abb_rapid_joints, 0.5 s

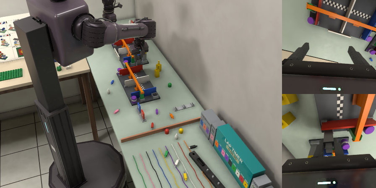R joints 75 4 -106 60 -54 -2 78, 538 55 872, 9 22 -97, -93 37 0, 24. L joints 100 46 -124 77 -65 13 111, 548 348 973, 0 0 -100, -18 -98 0, 110. Torso joints 843. Base. Camera -514 -1220 1963, 49 59 -64, 75 -66 -3
T_ROB_R: MoveAbsJ [74.8,4.1,-106.3,60.3,-53.7,-2.2,78.4], vmax, fine, tool0;
T_ROB_R: g_MoveTo 24.1;
T_ROB_L: MoveAbsJ [99.9,45.9,-124.1,76.8,-64.9,12.5,111.2], vmax, fine, tool0;
T_ROB_L: g_MoveTo 110.0;
Set_torso [843.4];
Set_base [0.0,0.0,0.0];

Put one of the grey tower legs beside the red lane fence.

T_ROB_R: MoveAbsJ [72.8,2.9,-107.1,57.2,-52.1,-2.1,76.9], vmax, fine, tool0;
T_ROB_R: g_MoveTo 12.6;
T_ROB_L: MoveAbsJ [99.8,45.8,-124.1,76.6,-64.9,12.6,111.2], vmax, fine, tool0;
Set_base [-0.1,-0.1,0.0];
